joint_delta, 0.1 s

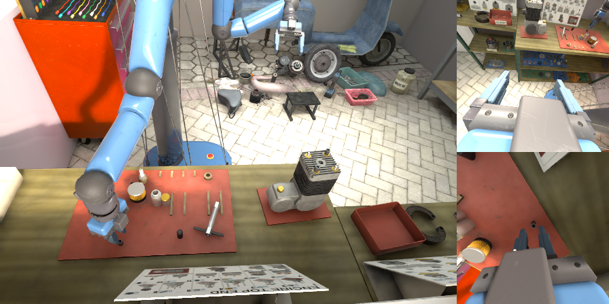R joints 74 32 53 0 -85 -80, 231 -732 66, 0 0 -100, 11 -99 0, 25. L joints 30 -6 126 63 -111 -68, 408 189 278, 33 -77 -54, -92 -39 0, 94. Torso joints 775. Base. Camera 612 -946 803, -24 65 -72, 90 43 8

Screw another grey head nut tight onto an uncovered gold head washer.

R500513447500540485500 L499500500500500500500 B500500500
